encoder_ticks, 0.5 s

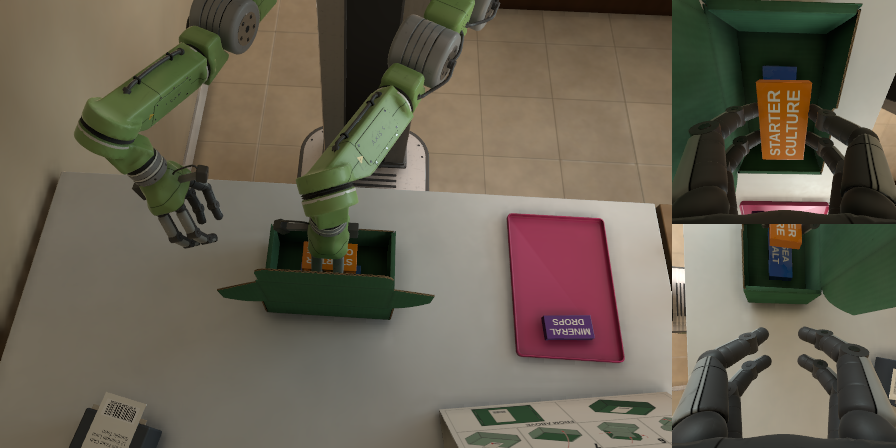R joints 23 -2 84 25 76 -132 31, 562 -281 1030, 19 41 -89, 98 0 21, 32, tips 19 -24 147, 18 24 147, -18 24 147, -18 -24 147. L joints -27 28 55 15 42 -121 69, 581 -57 974, 0 0 -100, -100 0 0, 48, tips 18 31 146, 18 -33 146, -18 -32 146, -18 31 146. Torso joints 765. Base. Camera 966 -10 1932, -43 -4 -90, -7 100 -1
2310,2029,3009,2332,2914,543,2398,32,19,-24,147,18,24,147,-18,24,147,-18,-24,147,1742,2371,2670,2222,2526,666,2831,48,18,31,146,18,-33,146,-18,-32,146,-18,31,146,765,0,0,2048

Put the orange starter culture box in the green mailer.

2311,2028,3010,2333,2914,543,2398,32,19,-25,147,18,24,147,-18,24,147,-18,-24,147,1744,2395,2530,2244,2452,802,2755,33,18,7,138,18,0,135,-18,0,135,-18,0,135,765,0,0,2048
